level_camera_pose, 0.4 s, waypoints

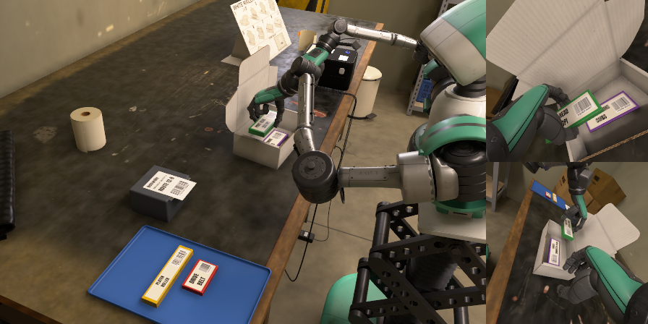R 253 600 1269, -9 99 -8, -74 -12 -66, 33, tips 15 23 125, 21 71 125, 4 71 125, -13 72 121, -27 73 109. L 105 622 1079, 0 100 0, 88 0 -47, 46, tips 15 -16 124, 23 -77 125, 7 -77 125, -10 -42 56, -22 -41 51. Base. Camera 748, 3 59 81, 100 -5 0
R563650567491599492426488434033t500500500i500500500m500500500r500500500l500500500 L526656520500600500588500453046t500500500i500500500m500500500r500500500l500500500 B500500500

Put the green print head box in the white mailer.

Rm500501500l500499500 L535666535500600500588500453031t501477495i499512498m500513496l501501500
